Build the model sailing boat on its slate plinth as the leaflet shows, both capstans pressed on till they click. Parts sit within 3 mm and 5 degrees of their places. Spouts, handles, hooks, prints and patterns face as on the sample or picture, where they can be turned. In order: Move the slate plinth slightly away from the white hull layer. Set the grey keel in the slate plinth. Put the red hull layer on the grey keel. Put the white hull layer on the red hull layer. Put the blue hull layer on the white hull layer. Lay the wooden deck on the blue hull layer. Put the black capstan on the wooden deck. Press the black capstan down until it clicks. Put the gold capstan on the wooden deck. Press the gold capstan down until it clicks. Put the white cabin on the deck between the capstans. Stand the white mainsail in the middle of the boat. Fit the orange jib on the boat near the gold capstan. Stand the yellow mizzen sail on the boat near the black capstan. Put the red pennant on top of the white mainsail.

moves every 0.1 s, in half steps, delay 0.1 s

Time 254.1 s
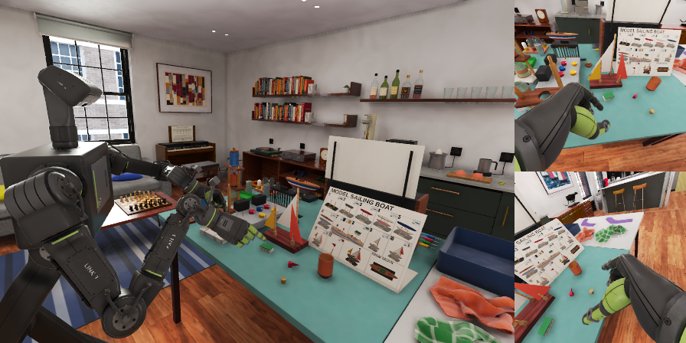C514 R498601435545563563580502441070t515488623i515602625m506544574r490540566l479539560e424623373 L468604485550578463442499419012t515472624i515434625m507456574r490459566l479461559e387581545

hold
hold
hold
hold
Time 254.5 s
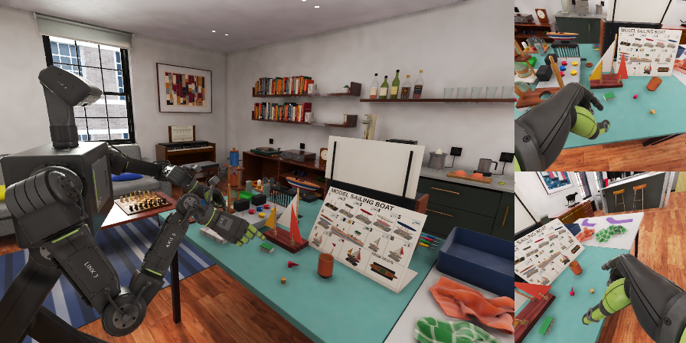C514 R497600436545563563580501441070t515488623i515602625m506544574r490540566l479539560e424623373 L467604486550578463442499419012t515472624i515434625m507456574r490459566l479461559e387581545

hold
hold
hold
hold
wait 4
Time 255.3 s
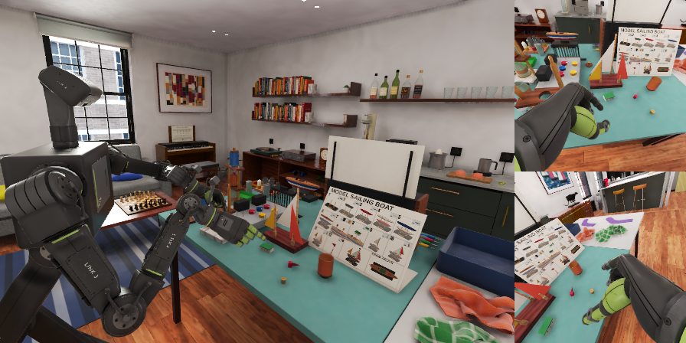C514 R498600436545563563580501441070t515488623i515602625m506544574r490540566l479539560e424622373 L467605486550578463442499419012t515472624i515434625m507456574r490459566l479461559e387581545

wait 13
R504506499t500512501i500493500
R512518502498498500500t500517501i500488500
R525538504t500515501
R537554506496496503500t500512500i500489500
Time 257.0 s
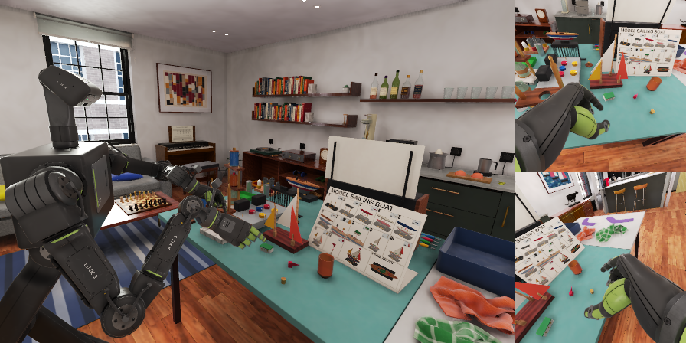C514 R500603436545564563581501441053t515501624i515593625m506544574r490540566l479539560e424623373 L467605486550578463442499419012t515472624i515434625m507456574r490459566l479461559e387581545

R546568507496494503500t500514500i500487500
R552574508494494501500t500514500i500487500e505496491
R554578510494496501500t500512500i500488500e511494494
R556578509496494501500t500509500
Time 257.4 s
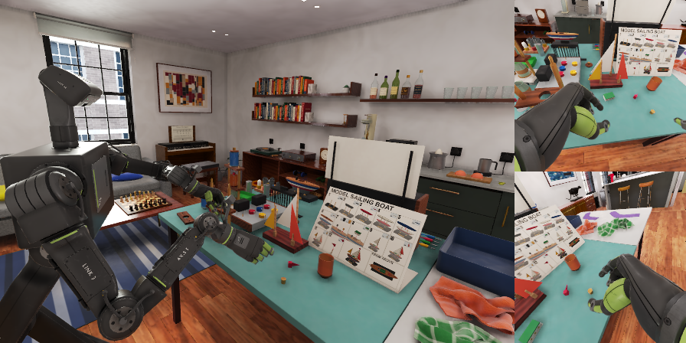C514 R510619438541567562583500444030t515516624i515578625m506544574r490540566l479539560e424623371 L467604486550578463442499419012t515472624i515434625m507456574r490459566l479461559e387581545

R554578510494494503500t500502500m500500499r500500499l500500499
R552576512494494503500t500501500i500496500m500500499r500499500l500499500
R547570515496496501500t500501500r500499500
R537562515498498500500t501510498i501490498m500500498r500500498l500500499
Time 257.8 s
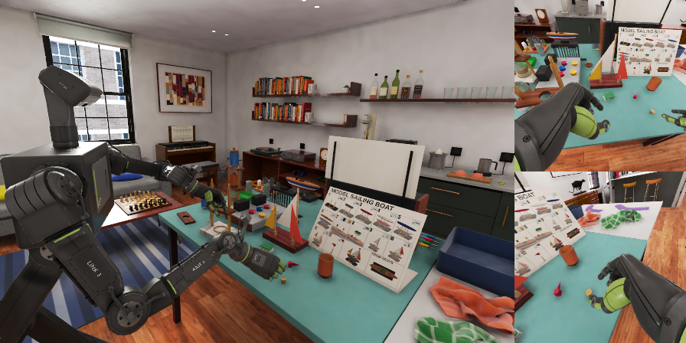C514 R522637441537570561585500448022t515521624i515572625m506544574r490540566l479539560e427621373 L467605485550578463442499419012t515472624i515434625m507456574r490459566l479461559e387581545

R521542515t500504499i500497499m500500501r500501500l500501500e517490516
R508524511t501509498i501491498m500500499r500501498l500501498e515490506
R503508504t500496501i499504501m500500502r500500501l500500501
hold
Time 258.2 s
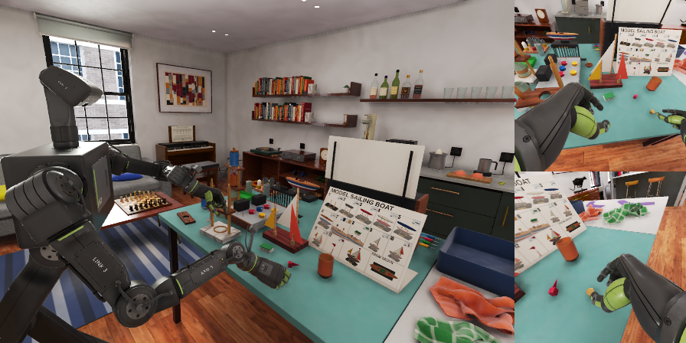C514 R527645444537570561586500449011t516528623i516565624m506544573r490541565l478540559e430619376 L467604486550578463442499419012t515472624i515434625m507456574r490459566l479461559e387581545

R498498500
hold
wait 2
R500496498
R501496496
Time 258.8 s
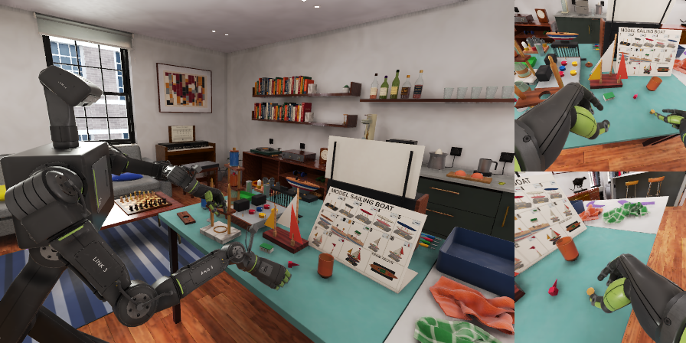C514 R527645444537570561586500449019t515523624i515570625m506544575r490540566l478539560e430619376 L467605486550578463442499419012t515472624i515434625m507456574r490459566l479461559e387581545

hold
hold
hold
R499506504500498500500
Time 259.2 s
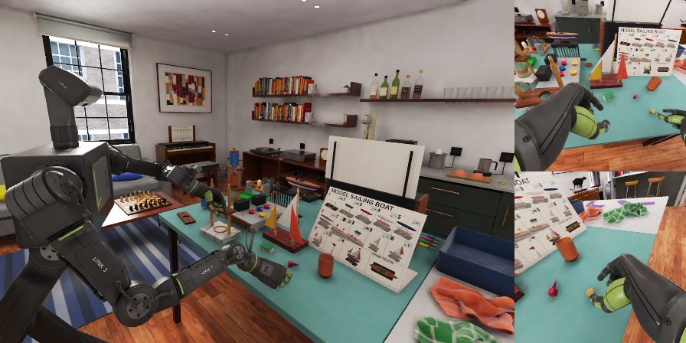C514 R527645444537570561586500449019t515523624i515570625m506544575r490540566l478539560e430619376 L467605485550578463442499419012t515472624i515434625m507456574r490459566l479461559e387581545

R502516512
R505526517
R509532517
R506528515
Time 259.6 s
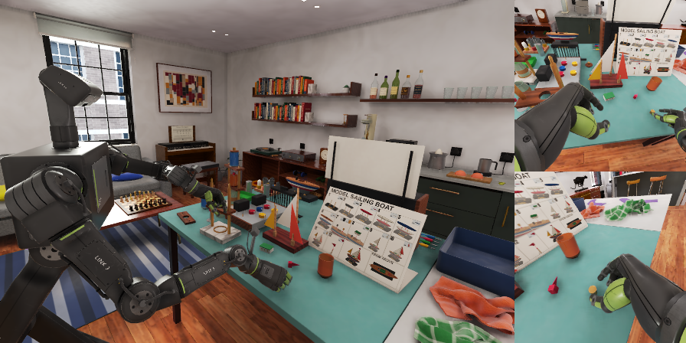C514 R528650447536571561586500449019t515523624i515570625m506544575r490540566l478539560e431619379 L467605486550578463442499419012t515472624i515434625m507456574r490459566l479461559e387581545

R504520512
R501510506
hold
hold
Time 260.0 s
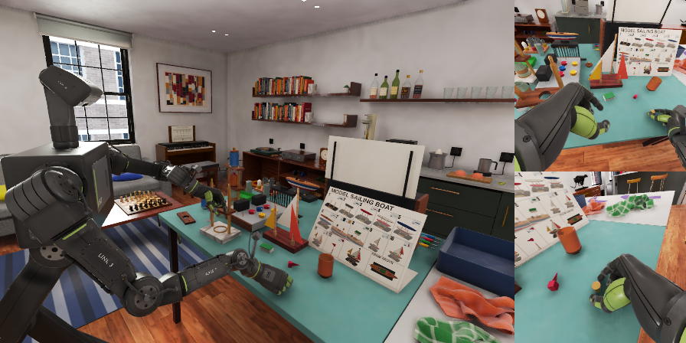C514 R529654449536571561586500449019t515523624i515570625m506544575r490540566l478539560e431618383 L467605486550578463442499419012t515472624i515434625m507456574r490459566l479461559e387581545

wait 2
Rt500505500i500496500
hold
Rt500505500i500496500
Rt500504500i500496500
Rt500504500i500496500
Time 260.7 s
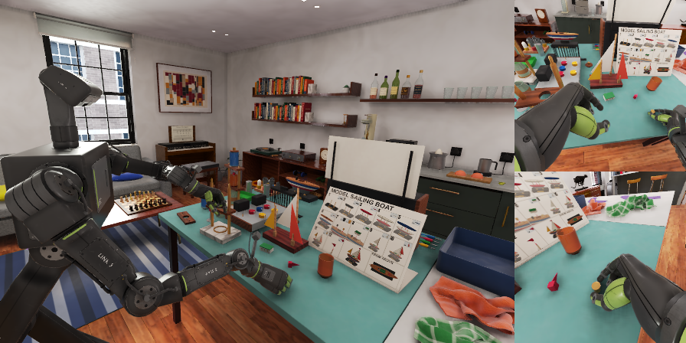C514 R529654449536571561586500449013t515528624i515566625m506544575r490540566l478539560e431618383 L467605486550578463442499419012t515472624i515434625m507456574r490459566l479461559e387581545

Rt500504500i500496500
Rt499504500i500496500
Rt499504500i500496500
Rt499504500i500497500
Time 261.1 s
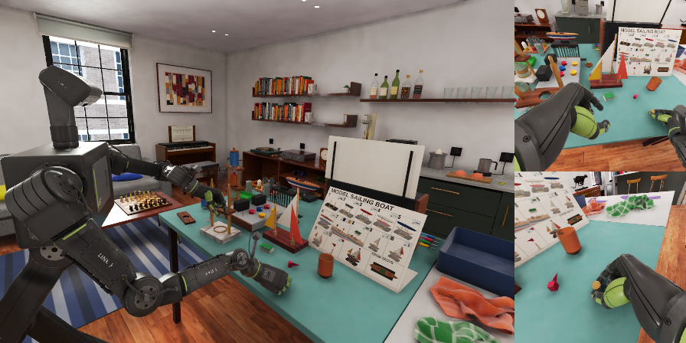C514 R529654449536571561586500449007t515532624i515562625m506544575r490540566l478539560e431618383 L467605486550578463442499419012t515472624i515434625m507456574r490459566l479461559e387581545

Rt501503499i501496499m500500499l501500499
Rt501506498i501494498m500500497r500500497l501500497
hold
Rt501508498i501493498m500500497r500500497
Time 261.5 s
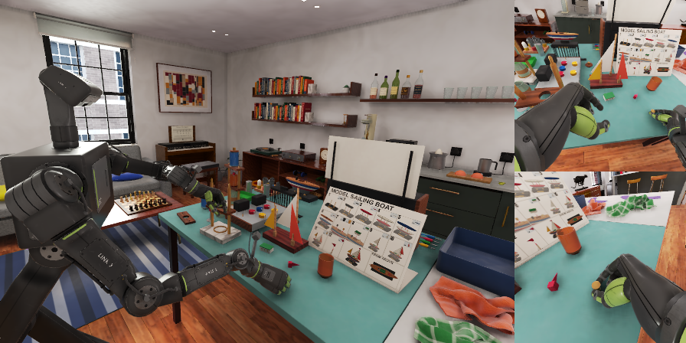C514 R529654449536571561586500449004t515533624i516560625m506544574r490540565l479539559e431618383 L467605486550578463442499419012t515472624i515434625m507456574r490459566l479461559e387581545

Rm500500497r500500497l500500498
Rm500500497l500500498
Rm500500497r500500497l500500498
hold
R500490498m500500497r500501498l500501498 L502500500t500512500i500489500
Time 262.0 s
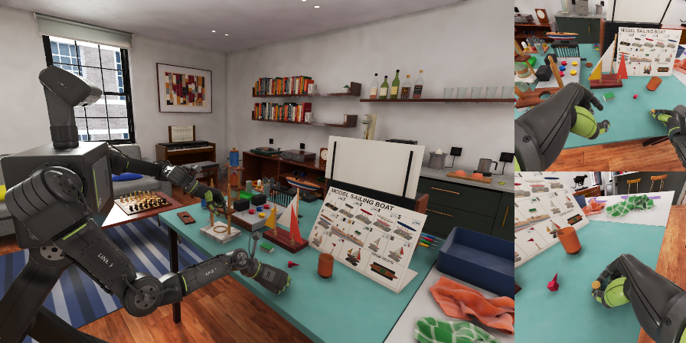C514 R529654449536571561586500449004t515534624i516560625m507544569r490540560l479539555e431618383 L467605486550578463442499419012t515472624i515434625m507456574r490459566l479461559e387581545

R500478498 L509506505502500502500
R496458499 L524518510503500504500
R492434499m500500499r499501499l500501499e514492484 L542528520503498506500
R479418497500504500500e519488469 L555538528505498505500
